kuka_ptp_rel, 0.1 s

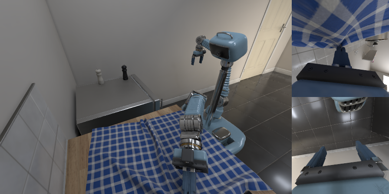R joints -12 12 16 64 -23 113 21, 423 -202 931, 0 0 -100, 0 100 0, 94. L joints 14 -29 -104 53 -38 28 3, -488 661 990, -74 61 -27, -67 -68 31, 2. Torso joints 239. Camera -575 806 1405, 77 -33 -55, -41 -91 -4

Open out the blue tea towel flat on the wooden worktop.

L: PTP_REL {A1 4.08, A2 1.62, A3 3.22, A4 1.67, A5 1.86, A6 -0.61, A7 -0.03}
L: GRIP(5.0)
